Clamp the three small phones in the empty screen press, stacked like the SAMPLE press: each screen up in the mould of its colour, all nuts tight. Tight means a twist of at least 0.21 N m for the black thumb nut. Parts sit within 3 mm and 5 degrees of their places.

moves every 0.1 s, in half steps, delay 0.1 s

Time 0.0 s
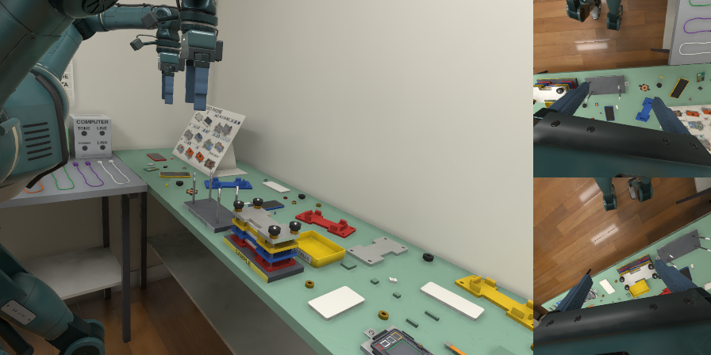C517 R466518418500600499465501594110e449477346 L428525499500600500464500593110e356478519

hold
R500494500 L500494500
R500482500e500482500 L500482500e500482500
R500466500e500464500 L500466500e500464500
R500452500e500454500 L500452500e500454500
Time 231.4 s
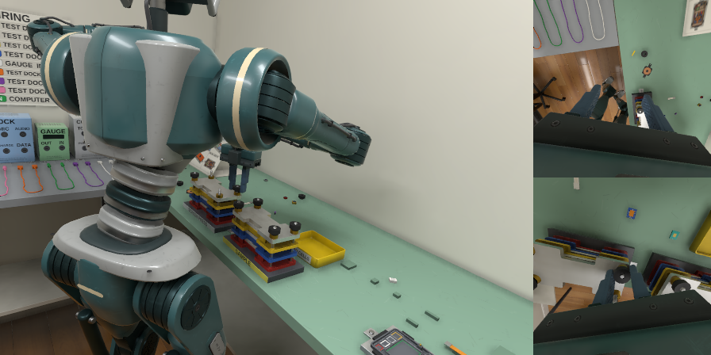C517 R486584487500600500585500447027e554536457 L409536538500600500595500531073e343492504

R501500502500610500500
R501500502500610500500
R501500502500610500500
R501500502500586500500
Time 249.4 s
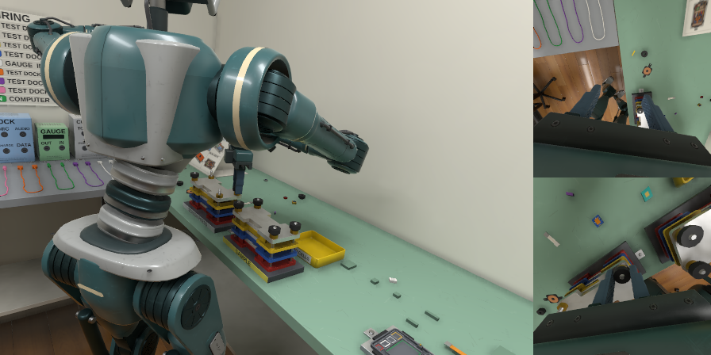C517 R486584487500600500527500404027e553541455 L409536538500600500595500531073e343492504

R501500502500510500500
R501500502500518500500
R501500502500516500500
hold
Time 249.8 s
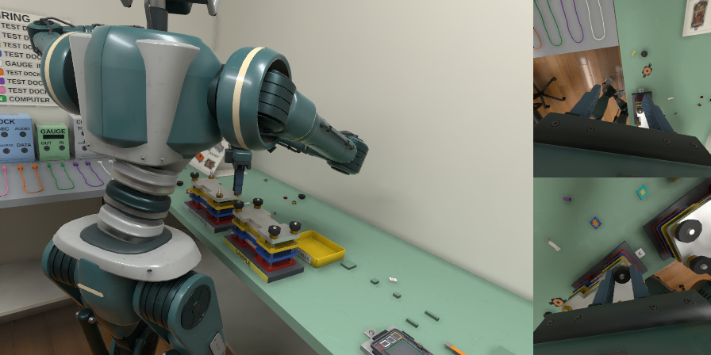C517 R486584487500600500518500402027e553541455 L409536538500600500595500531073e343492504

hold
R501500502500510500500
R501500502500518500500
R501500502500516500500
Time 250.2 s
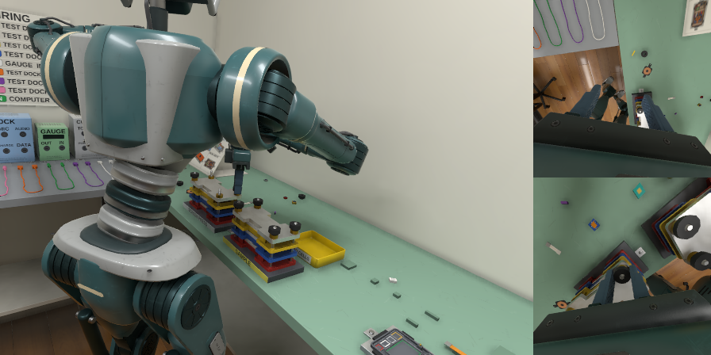C517 R486584487500600500513500401027e553541455 L409536538500600500595500531073e343492504

hold
hold
R501500502500512500500
R501500502500520500500
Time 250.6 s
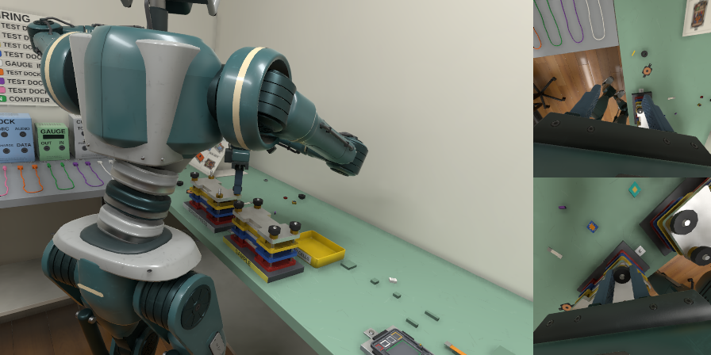C517 R486584487500600500507500400027e552542455 L409536538500600500595500531073e343492504

R501500502500516500500
hold
hold
R501500502500512500500
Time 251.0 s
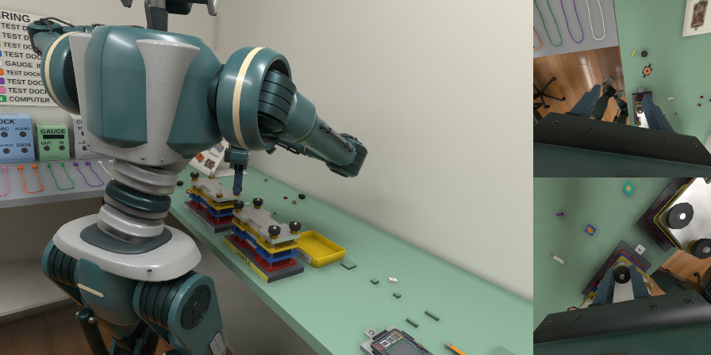C517 R486584487500600500499500400027e552543455 L409536538500600500595500531073e343492504

R501500502500520500500
R501500502500516500500
hold
hold
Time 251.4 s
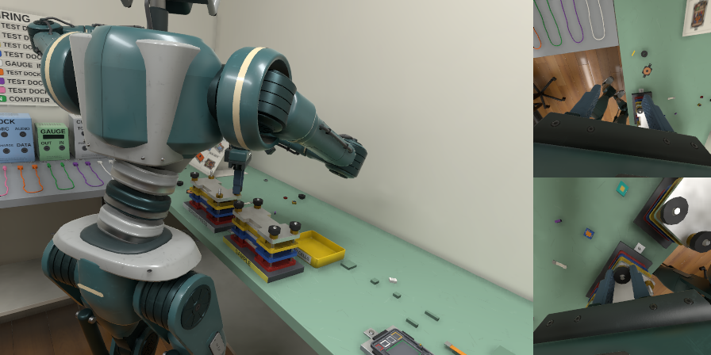C517 R486584487500600500490500401027e552543455 L409536538500600500595500531073e343492504

R499500503500502500510
R499500503500502500509
R500500500500500500500
hold
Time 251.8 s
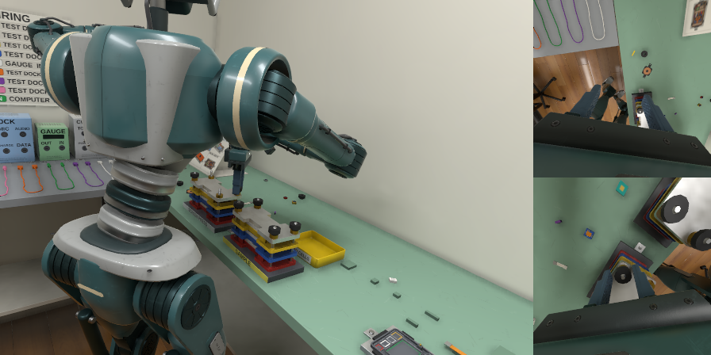C517 R486584487500600500488500401036e552543455 L409536538500600500595500531073e343492504

R500500500500492500500
R500500500500458500500
R500500500500422500500
R500500500500404500500
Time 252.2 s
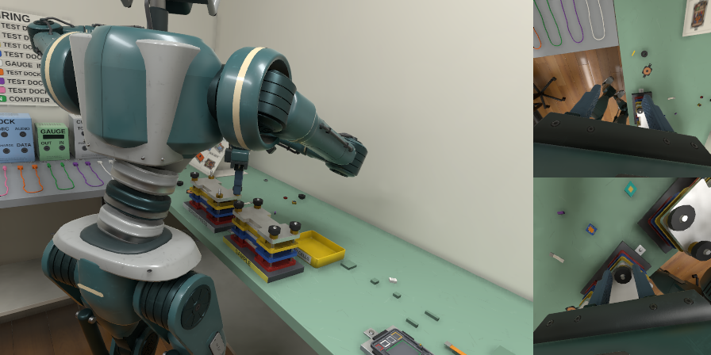C517 R486584487500600500509500400036e552542455 L409536538500600500595500531073e343492504

R500500500500398500500
R500500500500398500500
R500500500502404499500
R500500500500440500500
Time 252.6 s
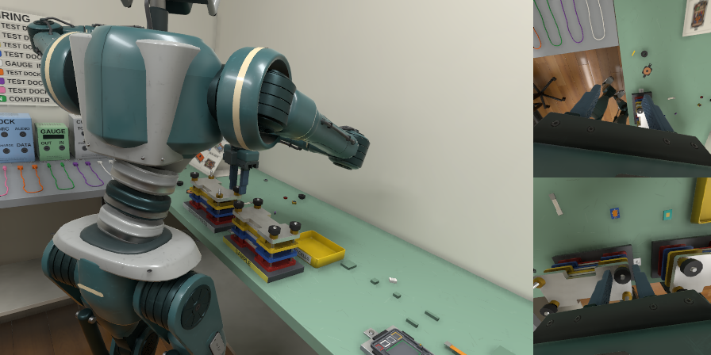C517 R486584487500600500574499432036e553538456 L409536538500600500595500531073e343492504

R500500500500478500500
hold
hold
R500500500500502500464
hold
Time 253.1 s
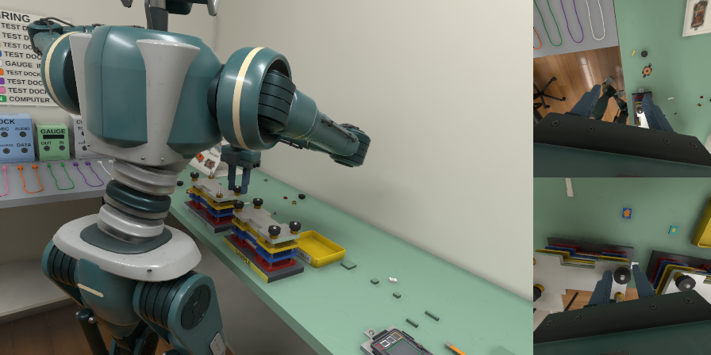C517 R486584487500600500585500447036e554537457 L409536538500600500595500531073e343492504

hold
hold
hold
R500500500501510502500
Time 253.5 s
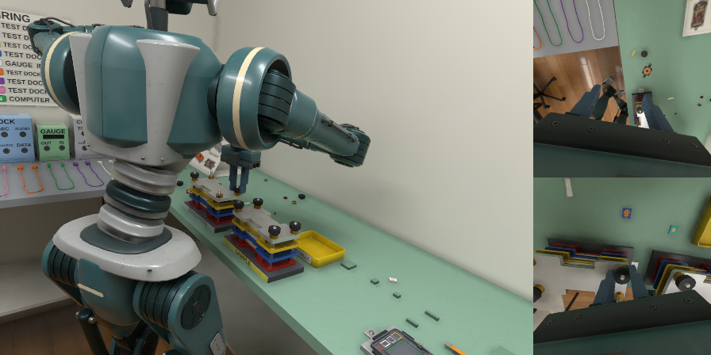C517 R486584487500600500584500446026e554537457 L409536538500600500595500531073e343492504

R500500500500518500500
R500500500500516500500
hold
hold
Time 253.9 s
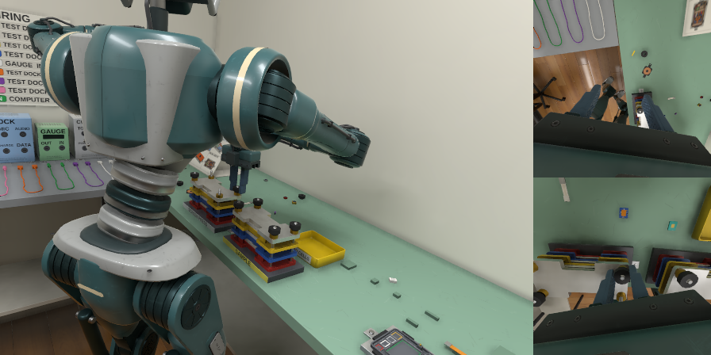C517 R486584487500600500579500439025e554537456 L409536538500600500595500531073e343492504

R500500500500512500500
R500500500500522500500
R500500500500518500500e501496502
hold
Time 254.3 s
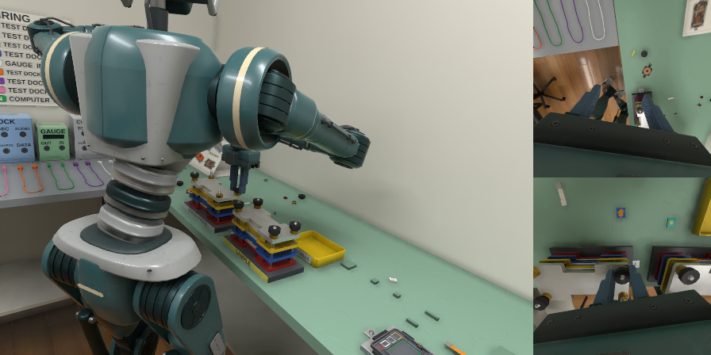C517 R486584487500600500575500434025e554538456 L409536538500600500595500531073e343492504

hold
hold
R500500500500502500515
hold
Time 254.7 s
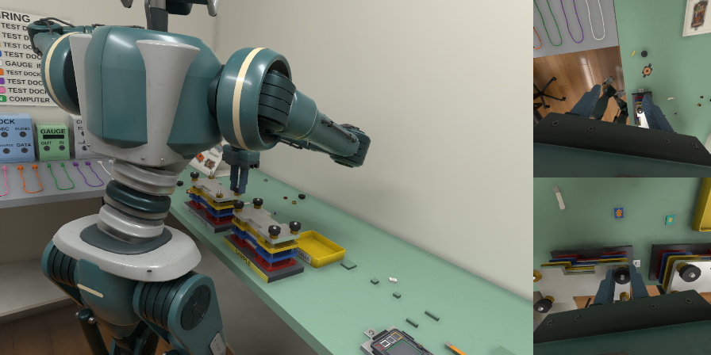C517 R486584487500600500573500432025e554537457 L409536538500600500595500531073e343492504

hold
hold
hold
hold
R500482500
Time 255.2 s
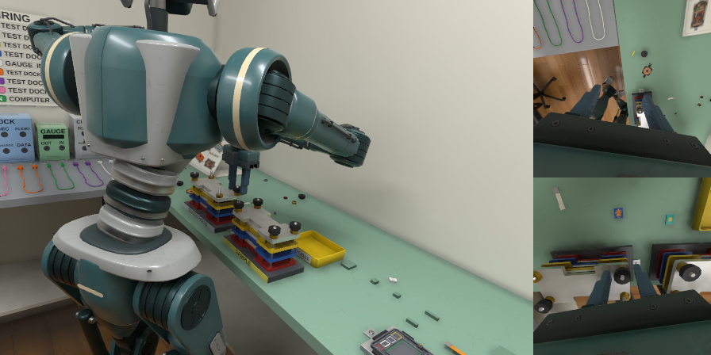C517 R486584487500600500573500431040e554537457 L409536538500600500595500531073e343492504

R503466501500504500500
R516456518500524500500
R533458535500546500500
R551472551500568500500
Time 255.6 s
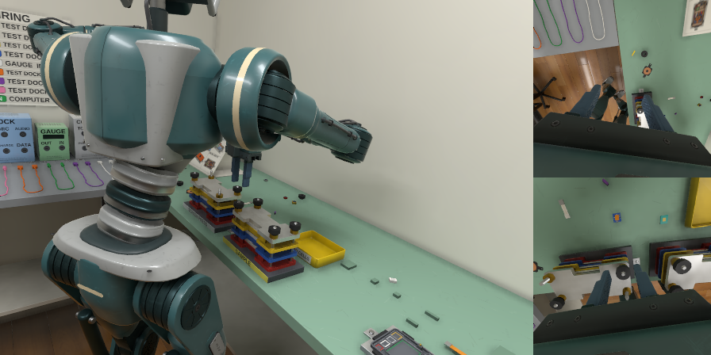C517 R488577489500600500564500423040e554534457 L409536538500600500595500531073e343492504

R557492557501578502500
R556504555500574500500
R548510547500564500500
R526518527500538500500
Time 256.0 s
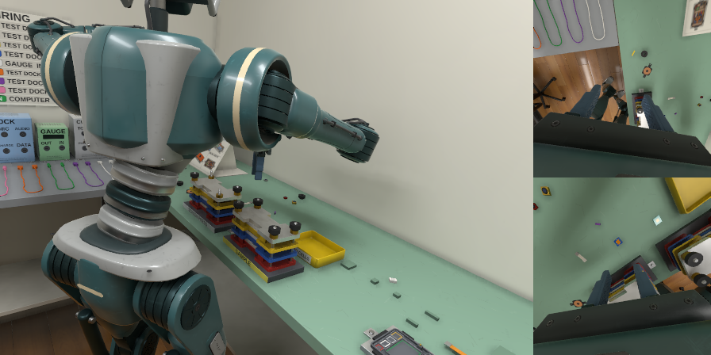C517 R501576502500600500511500401040e557533454 L409536538500600500595500531073e343492504

R510524509
R500516500
hold
R500500500
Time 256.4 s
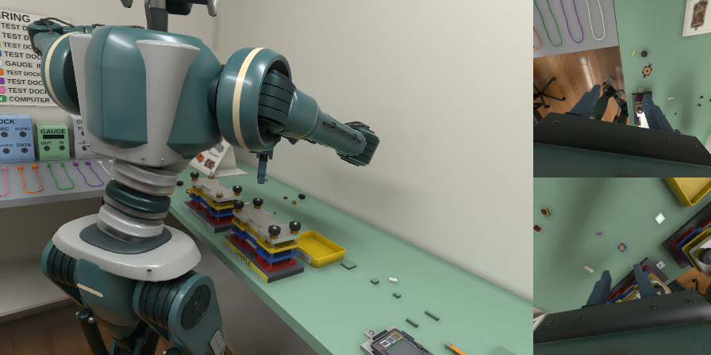C517 R502579503500600500505500400040e557535454 L409536538500600500595500531073e343492504

hold
hold
B503505500
B508513500
B512521500
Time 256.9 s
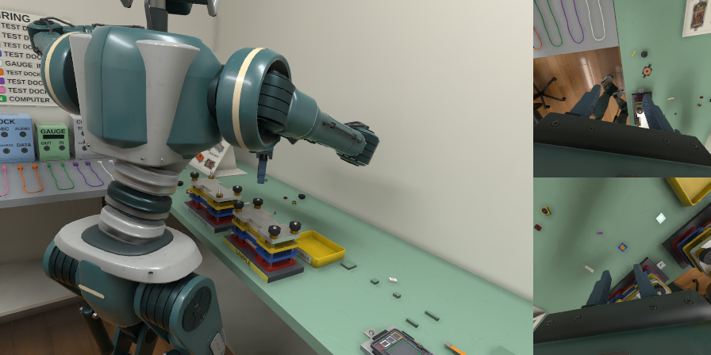C517 R501579504500600500506500400040e557535454 L408536539500600501595500531073e342492505

B514524501
B512522501
B507513500
hold
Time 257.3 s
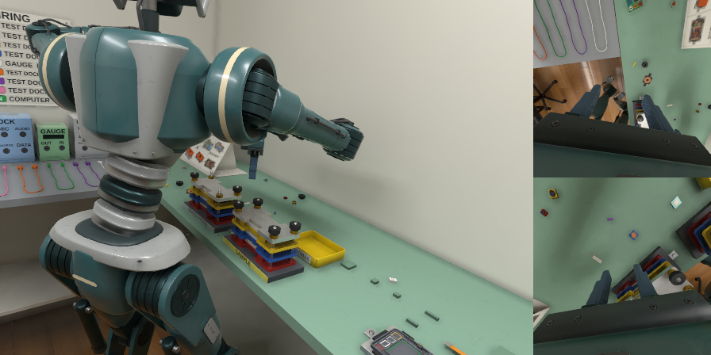C517 R494579513500600500506500400040e551535463 L401536548500600500595500531073e336492513

hold
hold
hold
hold
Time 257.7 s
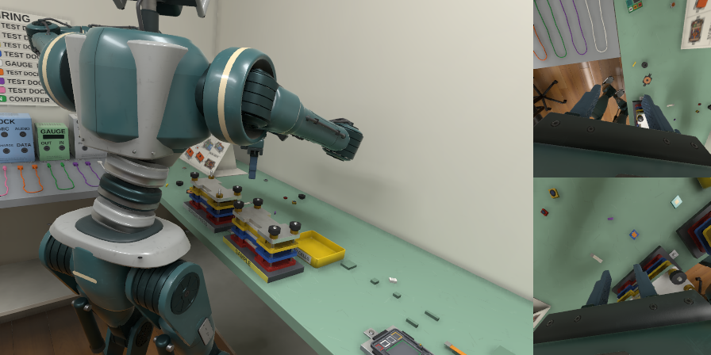C517 R494579512500600500506500400040e550535463 L401536547500600500595500531073e335492514

hold
hold
R510504509502480499504
R519508519503456497500
